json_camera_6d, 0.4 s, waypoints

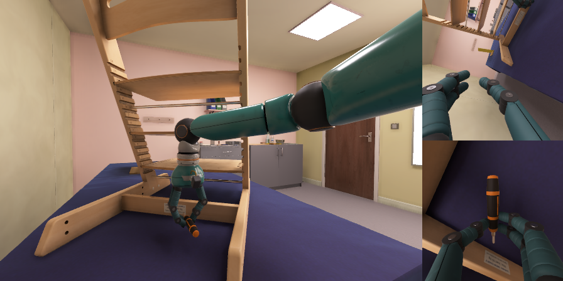R -63 210 473, -1 100 3, -90 1 -43, 11, tips 0 -13 145, 12 16 147, -12 14 147. L -355 99 86, -11 9 99, 32 95 -5, 18, tips 0 -15 144, 12 -47 147, -12 -51 147. Base. Head -32 1. Camera 283, 0 -100 -3
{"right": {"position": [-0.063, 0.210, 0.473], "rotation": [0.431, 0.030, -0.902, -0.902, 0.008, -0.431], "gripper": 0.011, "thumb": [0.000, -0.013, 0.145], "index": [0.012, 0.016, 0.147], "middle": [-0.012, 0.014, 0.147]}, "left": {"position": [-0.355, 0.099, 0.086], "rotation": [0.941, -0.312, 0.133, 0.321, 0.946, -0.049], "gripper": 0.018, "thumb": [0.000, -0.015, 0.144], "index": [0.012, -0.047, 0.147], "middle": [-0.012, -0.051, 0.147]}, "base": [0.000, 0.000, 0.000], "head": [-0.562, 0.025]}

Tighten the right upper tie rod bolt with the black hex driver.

{"right": {"position": [-0.065, 0.104, 0.460], "rotation": [0.433, 0.024, -0.901, -0.902, 0.004, -0.433], "gripper": 0.000, "thumb": [0.000, 0.019, 0.125], "index": [0.012, -0.012, 0.133], "middle": [-0.012, -0.013, 0.133]}, "left": {"position": [-0.355, 0.099, 0.086], "rotation": [0.941, -0.312, 0.133, 0.321, 0.946, -0.049], "gripper": 0.017, "thumb": [0.000, -0.015, 0.144], "index": [0.012, -0.047, 0.146], "middle": [-0.012, -0.052, 0.146]}, "base": [0.000, 0.000, 0.000], "head": [-0.560, 0.025]}
